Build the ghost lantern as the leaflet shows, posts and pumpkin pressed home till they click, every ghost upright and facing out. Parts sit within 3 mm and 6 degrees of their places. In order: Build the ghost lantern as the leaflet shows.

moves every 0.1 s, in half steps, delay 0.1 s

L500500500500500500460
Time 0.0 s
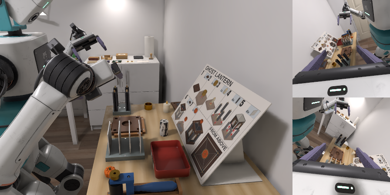C524 R465551393497540592589459521128e421577302 L434547497549530418415537463128e356586542

R502500489 L514502496503500503460
R507500469 L538508491507498507460
R509500457 L564514483511498512500
R511500456 L584520479513498515460
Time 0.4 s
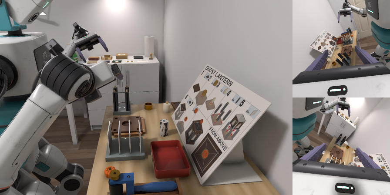C524 R466551389497540592589459521128e421577302 L439548495548535419414535464103e358583545

R508500470 L581524482516496515476e520392556
L566522487513496512500e512398543
R500500497 L555518490509496508500e527432524
L553516492509496508500e550476510
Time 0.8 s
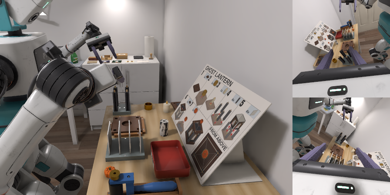C524 R467551383497540592589459521128e420578302 L455553491544548424410529467068e362561556

R500502500 L560520490510496509500e585514496
L569526487513496512500e607532483
L576530482515496513500
L583536480515496516500
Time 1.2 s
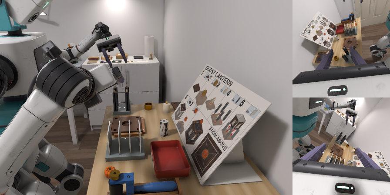C524 R467551383497540592589459521128e420578302 L469558488540558429408524468068e380562556

L588542480516496518500
L588548480519496517500
L584552482519496517500
L580558483518494516500
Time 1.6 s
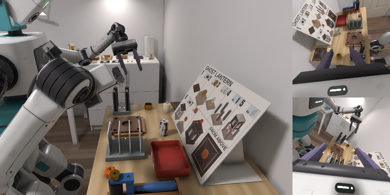C524 R467551383497540592589459521128e420578302 L488568484532572439406515469068e405561548

L576568485518494516500
L562578488519496517500
L546588493519496517500
L523594499518496516500
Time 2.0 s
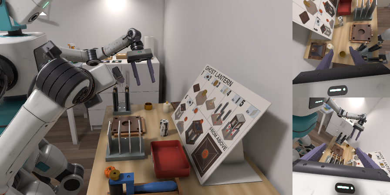C524 R467551383497540592589459521128e420578302 L503583480523584450405506468068e421559536

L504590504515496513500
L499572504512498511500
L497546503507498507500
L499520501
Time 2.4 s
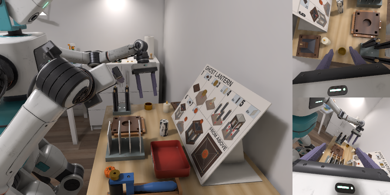C524 R467551383497540592589459521128e420578302 L504601481514590460406500467068e426561531

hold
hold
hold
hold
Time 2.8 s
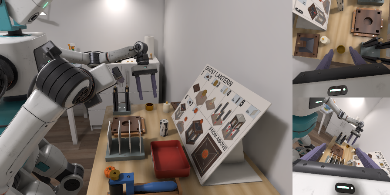C524 R467551383497540592589459521128e420578302 L504602481515591460406500466068e426562530

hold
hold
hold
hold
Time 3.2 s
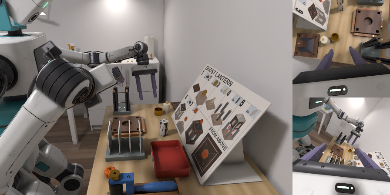C524 R467551383497540592589459521128e420578302 L504602481515591460406500466068e426562530

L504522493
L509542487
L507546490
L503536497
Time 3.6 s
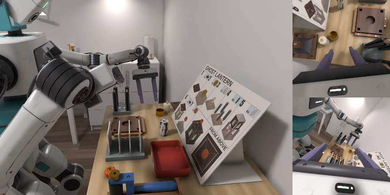C524 R467551383497540592589459521128e420578302 L505608479514591460406500466068e426564529

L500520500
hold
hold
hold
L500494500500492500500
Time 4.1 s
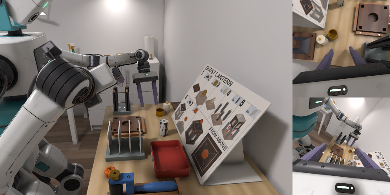C524 R467551383497540592589459521128e420578302 L506611479515591460406500466068e426566529

L501488501500484500500
L503482503500474500500
L504480501500468500500
L507480495500466500500
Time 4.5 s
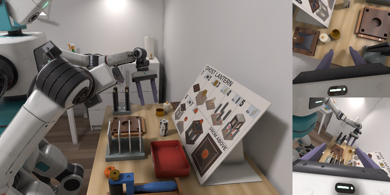C524 R467551383497540592589459521128e420578302 L506608479520591463412500452068e424565530

L511484491500464500500
L514488488500464500500e504506493
L513490485500464500500e505510488
L513490485500464500500
